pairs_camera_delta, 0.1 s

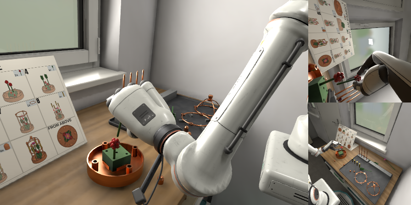R -83 23 596, -25 -1 97, -62 -77 -16, 11, tips 23 43 176, 23 86 178, 10 64 89, -15 61 79, -31 60 72. Base. Camera 412, 11 -93 -36

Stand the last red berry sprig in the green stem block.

position x=-5 y=+7 z=-6 rotation rx=+3.3 ry=+1.9 rz=-5.3 grip=-11 thumb thumb_x=+1 thumb_y=+11 thumb_z=-2 index index_x=+1 index_y=-9 index_z=-3 middle middle_x=+0 middle_y=+0 middle_z=+0 ring ring_x=+0 ring_y=+0 ring_z=+0 little little_x=+1 little_y=+0 little_z=+0 | base forward=+0 left=+0 turn_left=+0.0
